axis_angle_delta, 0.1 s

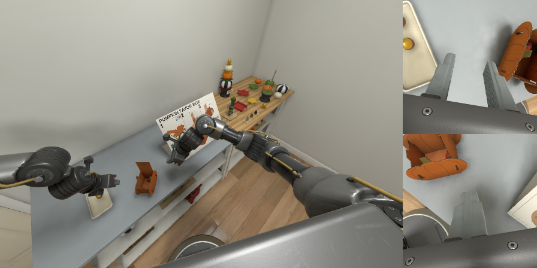R 518 54 143, 13 57 -81, 97 -24 0, 0. L 462 309 141, 39 -2 -92, -8 -100 -1, 36. Base. Camera 128 -18 718, 67 -16 -72, -23 -97 0

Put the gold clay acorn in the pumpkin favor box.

right position: 0.0 0.0 0.0; gripper: 0.0
left position: -0.4 3.5 -0.8; rotation: 0.04 -0.17 0.98 9.1
base: 0.0 0.0 0.0
